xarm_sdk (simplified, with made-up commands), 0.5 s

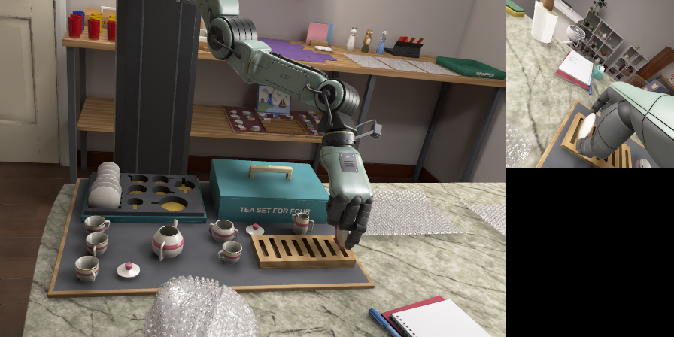R 764 250 72, 0 1 -100, 99 -12 0, 36, tips 19 18 149, 19 93 150, 8 52 81, -13 49 73. Base. Camera 1435 -238 557, -84 34 -43, 31 94 14
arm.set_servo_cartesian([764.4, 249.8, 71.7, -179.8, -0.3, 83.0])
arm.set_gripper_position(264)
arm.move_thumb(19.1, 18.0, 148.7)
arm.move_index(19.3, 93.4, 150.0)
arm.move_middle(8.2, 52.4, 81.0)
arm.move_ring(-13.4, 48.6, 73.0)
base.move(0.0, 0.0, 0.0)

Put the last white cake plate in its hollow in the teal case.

arm.set_servo_cartesian([725.5, 180.8, 130.7, -180.0, 0.0, 68.9])
arm.set_gripper_position(154)
arm.move_thumb(20.1, 30.0, 147.7)
arm.move_index(20.4, 82.8, 149.0)
arm.move_middle(8.2, 53.5, 76.7)
arm.move_ring(-13.4, 50.6, 67.6)
base.move(0.1, 0.0, 0.0)
